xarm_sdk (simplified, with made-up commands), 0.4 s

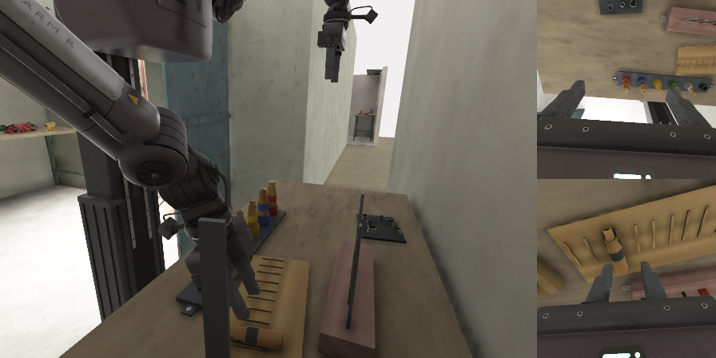R 357 -191 79, 36 13 -92, -5 99 12, 38. L 398 291 449, 0 0 -100, 0 -100 0, 110. Base. Camera 505 -512 379, -33 90 -28, 94 34 2
right.set_servo_cartesian([356.6, -191.3, 79.2, 172.9, 21.3, -179.9])
right.set_gripper_position(291)
left.set_servo_cartesian([397.8, 291.1, 449.3, 180.0, 0.1, 0.0])
left.set_gripper_position(850)
base.move(0.0, 0.0, 0.0)

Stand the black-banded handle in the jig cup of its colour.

right.set_servo_cartesian([366.5, -200.3, 77.1, 179.8, 21.9, -170.9])
left.set_servo_cartesian([397.6, 291.1, 449.5, 180.0, 0.0, 0.0])
